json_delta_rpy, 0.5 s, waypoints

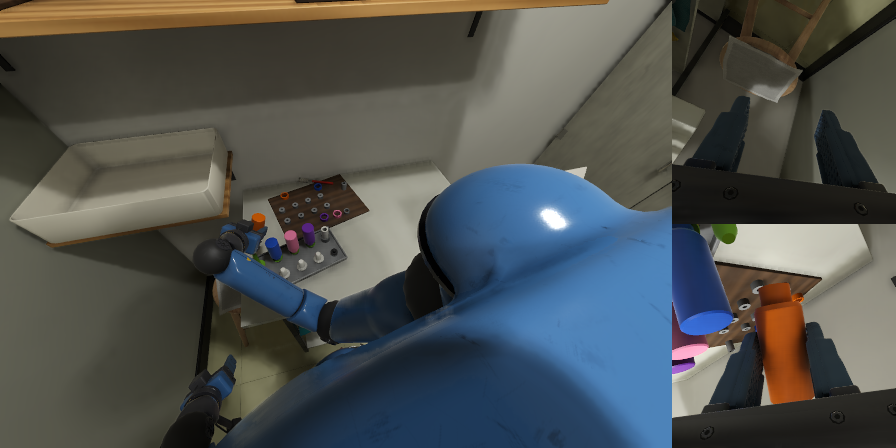R 561 -108 959, 58 -53 -62, 78 57 24, 38. L 326 163 796, 56 -12 -82, 1 99 -14, 58. Base. Head -38 52. Camera 89 -46 1512, 48 -38 -79, -62 -78 0

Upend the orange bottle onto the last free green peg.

{"right": {"position": {"x": -36.8, "y": 46.3, "z": 9.2}, "rotation": {"roll": -20.7, "pitch": 0.2, "yaw": 2.3}, "grip": 0.33}, "left": {"position": {"x": 0.1, "y": -0.1, "z": 0.0}}}
